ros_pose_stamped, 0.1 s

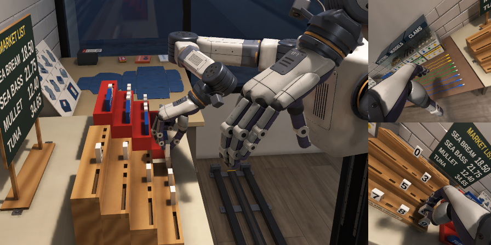R 506 -94 125, 19 -4 -98, 96 -21 19, 7, tips 15 36 124, 24 58 125, 6 59 125, -10 40 63, -22 39 57. L 512 433 365, 0 0 -100, -100 0 0, 96, tips 15 12 123, 21 -106 124, 4 -106 125, -13 -107 122, -28 -104 102. Camera 778 891 620, -28 -88 -39, -95 31 -1
right_pose: {position: {x: 0.5063, y: -0.0944, z: 0.1248}, orientation: {x: 0.775, y: 0.624, z: 0.061, w: 0.075}}
right_gripper: {position: 0.0074}
right_thumb: {thumb_x: 0.0151, thumb_y: 0.0357, thumb_z: 0.1238}
right_index: {index_x: 0.0243, index_y: 0.0577, index_z: 0.1254}
right_middle: {middle_x: 0.0062, middle_y: 0.0585, middle_z: 0.1249}
right_ring: {ring_x: -0.0101, ring_y: 0.0401, ring_z: 0.0632}
right_little: {little_x: -0.0215, little_y: 0.0395, little_z: 0.0567}
left_pose: {position: {x: 0.5115, y: 0.4330, z: 0.3646}, orientation: {x: 0.707, y: -0.707, z: 0.000, w: 0.001}}
left_gripper: {position: 0.0960}
left_thumb: {thumb_x: 0.0151, thumb_y: 0.0120, thumb_z: 0.1231}
left_index: {index_x: 0.0211, index_y: -0.1056, index_z: 0.1242}
left_middle: {middle_x: 0.0040, middle_y: -0.1062, middle_z: 0.1253}
left_ring: {ring_x: -0.0125, ring_y: -0.1069, ring_z: 0.1215}
left_little: {little_x: -0.0281, little_y: -0.1044, little_z: 0.1022}

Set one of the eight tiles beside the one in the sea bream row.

right_pose: {position: {x: 0.5158, y: -0.1377, z: 0.1697}, orientation: {x: 0.776, y: 0.624, z: 0.057, w: 0.070}}
right_gripper: {position: 0.0000}
right_thumb: {thumb_x: 0.0170, thumb_y: 0.0493, thumb_z: 0.1189}
right_index: {index_x: 0.0223, index_y: 0.0497, index_z: 0.1224}
right_middle: {middle_x: 0.0062, middle_y: 0.0515, middle_z: 0.1219}
right_ring: {ring_x: -0.0101, ring_y: 0.0401, ring_z: 0.0602}
right_little: {little_x: -0.0205, little_y: 0.0405, little_z: 0.0547}
left_pose: {position: {x: 0.5112, y: 0.4325, z: 0.3649}, orientation: {x: 0.708, y: -0.707, z: 0.000, w: 0.001}}
